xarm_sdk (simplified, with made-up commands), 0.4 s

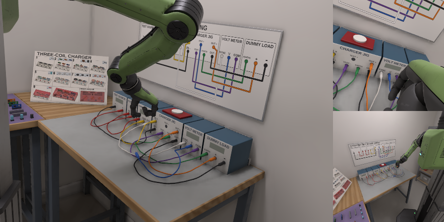R 274 -435 180, 20 3 -98, 34 -94 3, 7, tips 17 31 106, 18 62 108, 6 44 74, -10 40 66. Base. Camera -720 -389 536, 94 -12 -31, -9 -99 11
arm.set_servo_cartesian([273.6, -434.8, 179.7, 178.0, -11.4, 20.0])
arm.set_gripper_position(58)
arm.move_thumb(17.3, 31.4, 106.1)
arm.move_index(17.9, 62.4, 108.0)
arm.move_middle(6.3, 43.7, 74.2)
arm.move_ring(-9.8, 40.1, 66.2)
base.move(0.0, 0.0, 0.0)

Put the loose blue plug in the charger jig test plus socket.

arm.set_servo_cartesian([273.5, -435.7, 144.9, 178.0, -11.4, 19.9])
arm.set_gripper_position(62)
arm.move_thumb(17.3, 31.3, 106.3)
arm.move_index(17.4, 62.5, 107.9)
arm.move_middle(6.1, 43.1, 74.0)
arm.move_ring(-9.8, 40.4, 66.1)
